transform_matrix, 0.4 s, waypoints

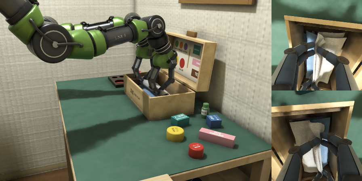R 679 -77 81, -12 0 -99, -99 0 12, 0, tips 0 1 140, 12 16 145, -12 17 146. L 674 89 80, -12 0 -99, 99 0 -12, 2, tips 0 8 141, 12 -12 145, -12 -10 145. Base. Camera 293 -872 397, 32 88 -34, 94 -34 0
right matrix: 0.002 -0.993 -0.116 0.679 -1.000 -0.002 -0.003 -0.077 0.002 0.116 -0.993 0.081; gripper: 0.000; thumb: 0.000 0.001 0.140; index: 0.012 0.016 0.145; middle: -0.012 0.017 0.146
left matrix: -0.001 0.993 -0.120 0.674 1.000 0.001 -0.003 0.089 -0.003 -0.120 -0.993 0.080; gripper: 0.002; thumb: 0.000 0.008 0.141; index: 0.012 -0.012 0.145; middle: -0.012 -0.010 0.145
base: 0.000 0.000 0.000

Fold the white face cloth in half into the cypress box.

right matrix: 0.002 -0.983 -0.185 0.672 -1.000 -0.002 0.002 -0.077 -0.003 0.185 -0.983 0.071; thumb: 0.000 0.020 0.127; index: 0.012 -0.004 0.136; middle: -0.012 -0.006 0.136
left matrix: -0.001 0.983 -0.184 0.668 1.000 0.001 -0.002 0.089 -0.001 -0.184 -0.983 0.072; gripper: 0.000; thumb: 0.000 -0.014 0.128; index: 0.012 0.009 0.135; middle: -0.012 0.009 0.135
base: 0.000 0.001 0.000
